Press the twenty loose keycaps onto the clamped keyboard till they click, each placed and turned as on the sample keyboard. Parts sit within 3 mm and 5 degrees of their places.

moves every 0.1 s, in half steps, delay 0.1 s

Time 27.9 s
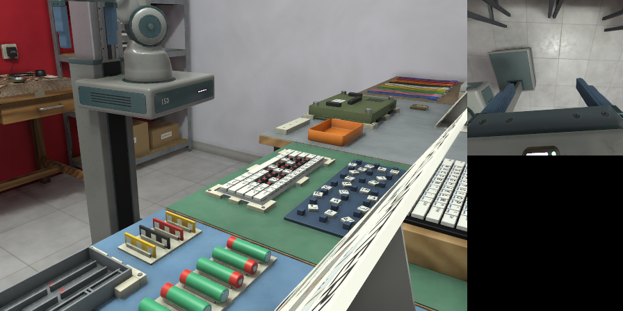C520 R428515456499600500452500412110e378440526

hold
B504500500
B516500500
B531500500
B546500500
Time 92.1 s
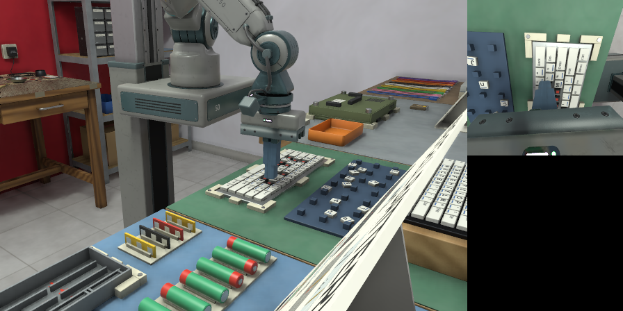C520 R518573425500600500416500554000e459459459

R496504504500510500500
hold
R503500500500500500500
hold
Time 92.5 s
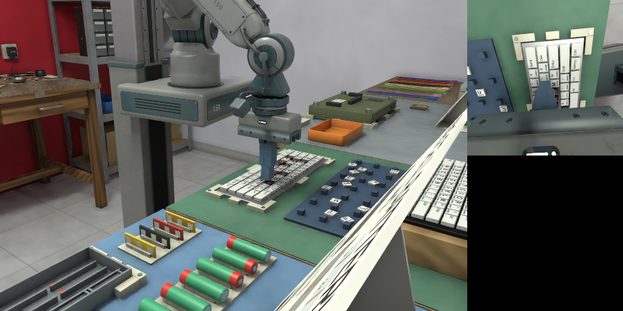C520 R518574426500600500419500558000e458460458

R503498497500502500524
R515490484500508500500
R531482466500516500500
R554486443500526500500
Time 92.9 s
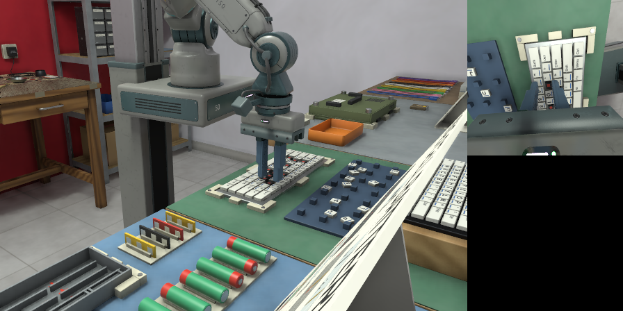C520 R521572422500600500422500563024e460460458

R568492427500534500500
R576498420500536500500
R577500419500538500500
R574506418500538500500
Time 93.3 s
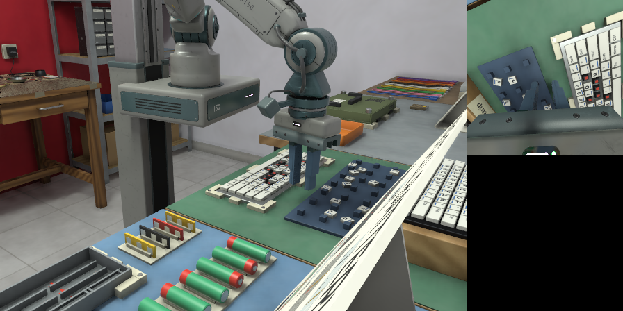C520 R535571406500600500440500580024e474470452

R574510421500538500500
R561516436499530501500
R543520452499522501500
R522514474497512500500
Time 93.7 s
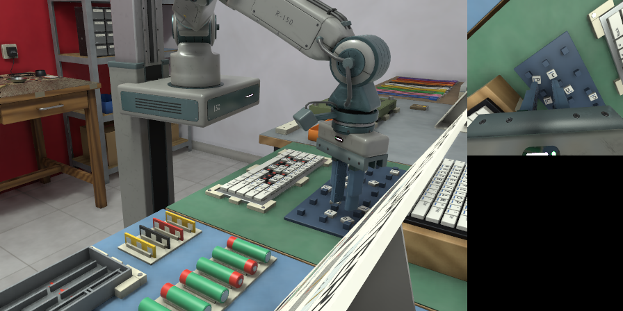C520 R548574393500600501459499591024e489483448

R508506490
hold
R499500499500500500500
hold
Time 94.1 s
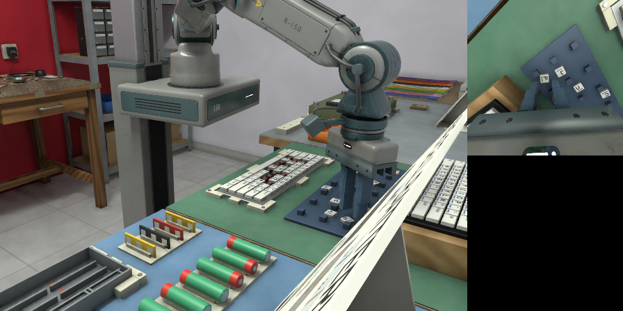C520 R549575391500600500461500592024e491484448

R500500500
hold
R499506501
R499514501
R500516500
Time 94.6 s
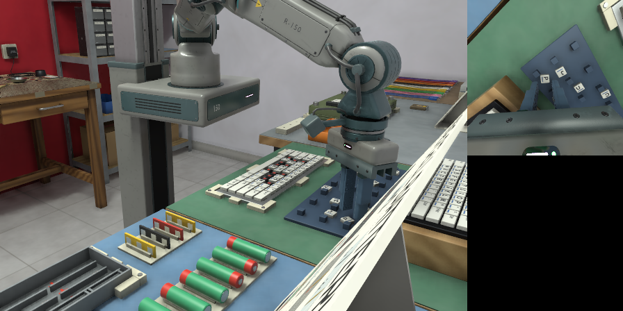C520 R549575392500600500461500592024e491485448

R500512500
R500506500
R500502500500500500497
hold
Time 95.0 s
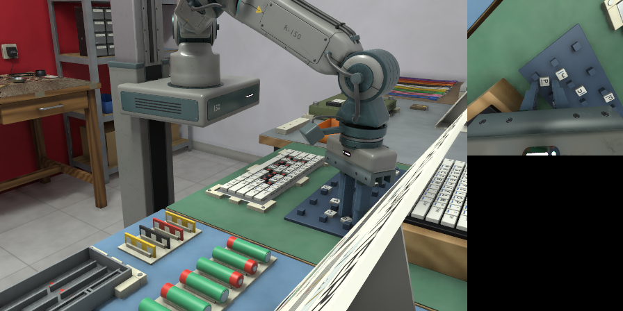C520 R549578392500600500461500592022e491486448

R500500500
R500500500500500500497
hold
R500500500500500500497
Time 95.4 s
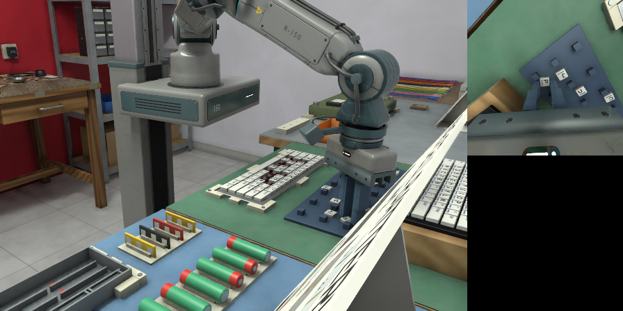C520 R549578391500600500461500592018e491486448

hold
hold
R500498500
R500484500
R499470501500498500500
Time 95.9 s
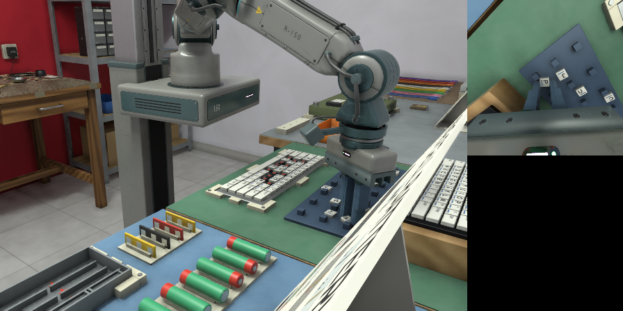C520 R549577391500600500461500592016e491485448

R495470507500482500500
R488480514500460500500
R481488520500436500500
R475490526500418500500
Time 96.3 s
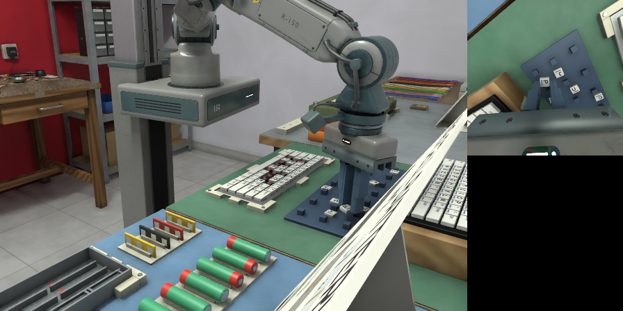C520 R548572393500600500444500583016e486481448

R473494530500408500500
R473496530500406500500
R472496528500408500500
R472496528500408500500
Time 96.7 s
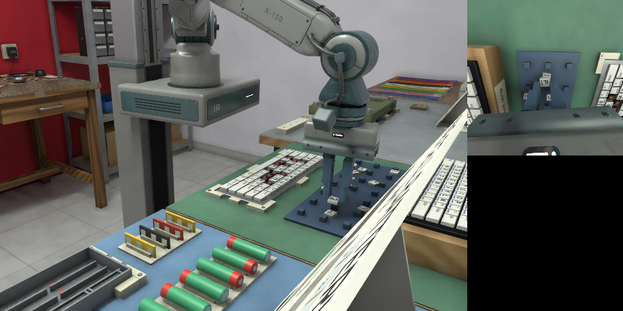C520 R542571399500600500405500532016e476479448

R470498530500406500500
R473498530500406500500
R473498530500408500500
R473500530500408500500
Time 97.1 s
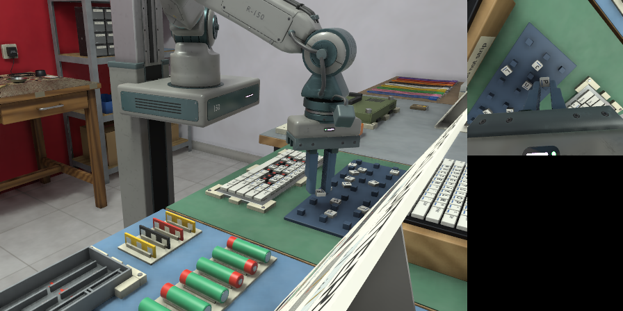C520 R536571405500600500406500466016e467478449

R472500531500406500500
R470500530500406500500
R472502528500408500500
R473502530500408500500
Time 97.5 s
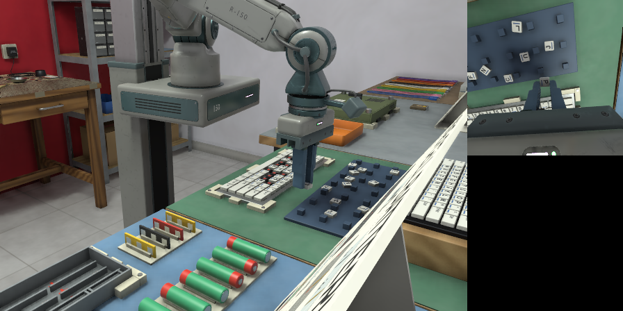C520 R530571412500600500447500415016e458478450

R473502530500406500500
R473502530500406500500
R472504528500408500500e468496510
R472504528500408500500e477480513
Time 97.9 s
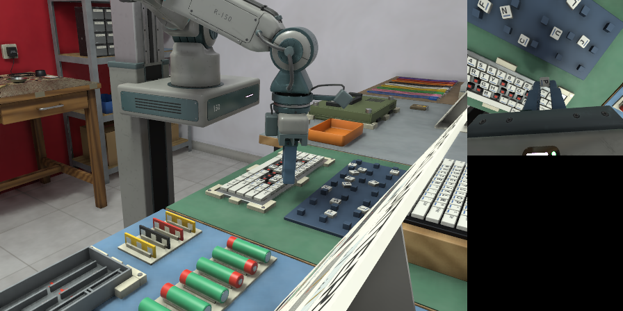C520 R525571418500600500512500401016e450479452

R472504531500406500500e474486513
R473506530500410500500
R478512523500426500500
R485512516500446500500
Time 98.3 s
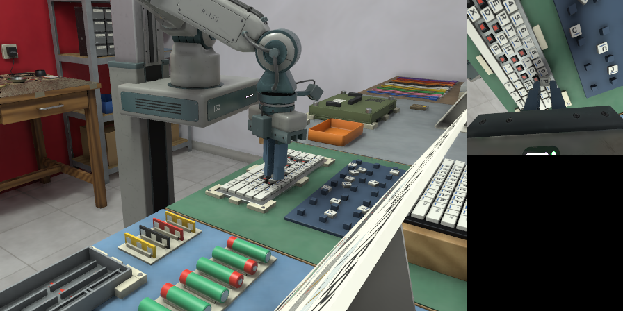C520 R519572424500600500569500428016e444478454

R492510510500470500500
hold
hold
R500500500
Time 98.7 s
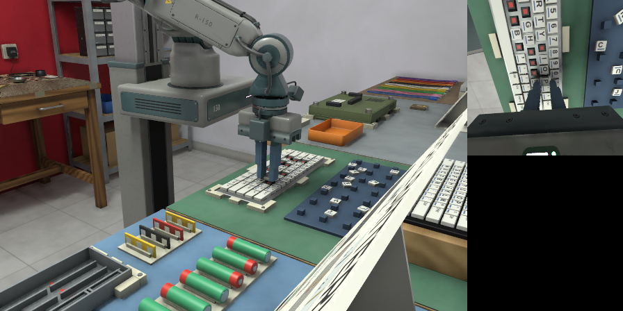C520 R517574425500600500582500442016e443479454

R500500500500500500492
R500504500500500500492e506494500
R500508500500500500492e510490499
R500512500e513488499
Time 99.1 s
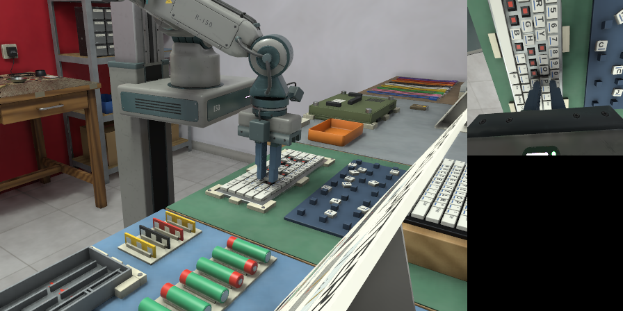C520 R517575425500600501582500442015e444478454

R500512500e513488499
hold
R500500500500500500510
R500500500500500500505
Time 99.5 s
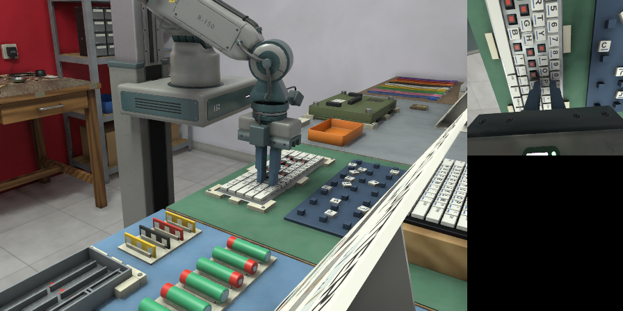C520 R517576425500600501581500442020e446476454

hold
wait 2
R500494500
R501490501
R505492506
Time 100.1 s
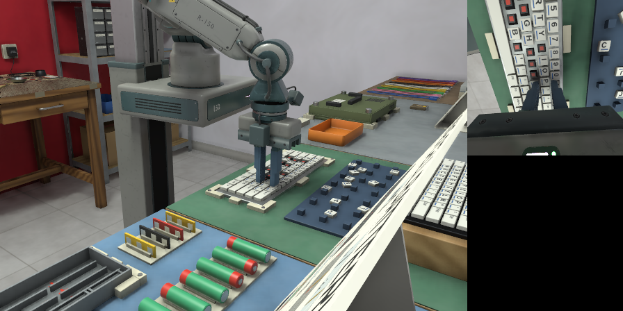C520 R517576425500600500581500442020e446476454

R507498510500500500480
hold
hold
hold
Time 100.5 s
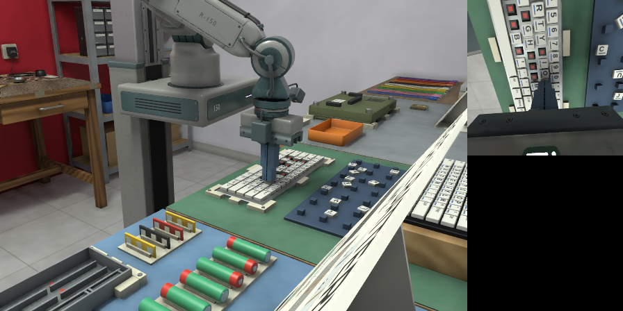C520 R518575427500600500582500442000e446475454

hold
R501506501
R501514501
R500518500
R500516500
